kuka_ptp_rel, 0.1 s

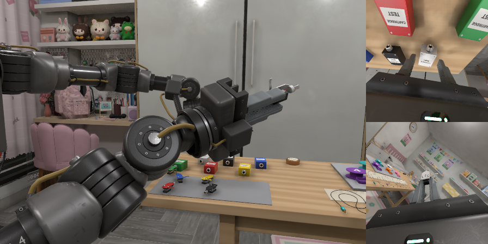R joints 49 1 -49 87 9 -20 149, 705 103 311, 77 58 27, 9 -52 85, 13. L joints 84 69 -94 59 -70 -20 154, 486 772 47, 10 42 -90, -97 24 0, 56. Torso joints 637. Camera 674 -374 348, -23 96 -15, 97 23 0

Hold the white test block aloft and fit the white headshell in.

R: PTP_REL {A1 0.00, A2 0.03, A3 0.01, A4 0.07, A5 -0.01, A6 -0.04, A7 0.01}
R: GRIP(0.0)
L: PTP_REL {A1 -0.83, A2 -0.46, A3 -0.23, A4 -1.29, A5 1.17, A6 0.63, A7 -0.61}
